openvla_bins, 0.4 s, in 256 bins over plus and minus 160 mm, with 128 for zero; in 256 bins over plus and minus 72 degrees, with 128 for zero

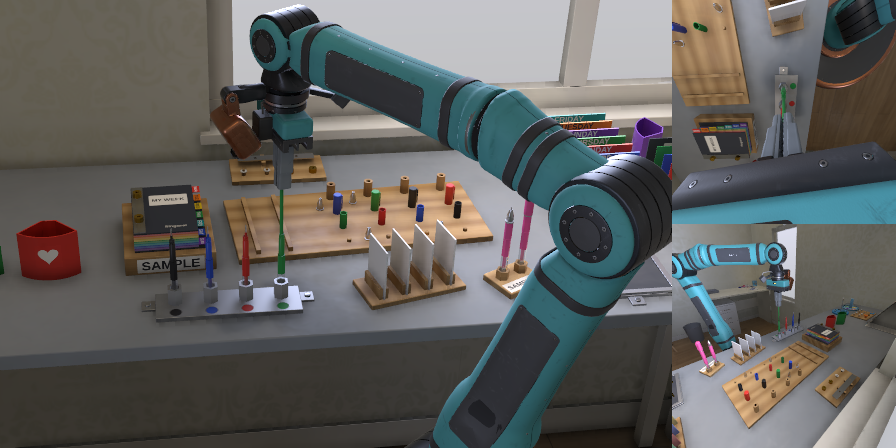R -80 -67 1687, -5 86 50, 40 48 -78, 2. Camera 1047, 3 -85 -52

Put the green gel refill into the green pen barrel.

126 164 150 128 128 128 1
